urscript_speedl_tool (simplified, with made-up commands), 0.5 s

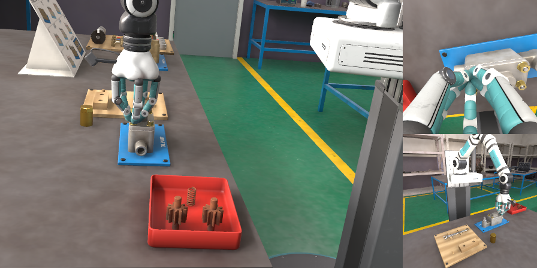R -121 346 1012, 0 100 0, 83 0 56, 2, tips 0 -8 146, 11 -5 149, 7 6 146, -5 9 148, -10 -2 148. Camera 441, 3 35 94, 100 -9 0

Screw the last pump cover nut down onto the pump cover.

speedl(in_tool([-0.001, -0.002, -0.025, 0.01, -0.01, -0.37]), a=5)
rq_move(247)
set_thumb([0.000, -0.020, 0.004])
set_index([0.024, -0.009, 0.007])
set_middle([0.013, 0.019, 0.007])
set_ring([-0.018, 0.024, 0.009])
set_little([-0.028, -0.009, 0.007])
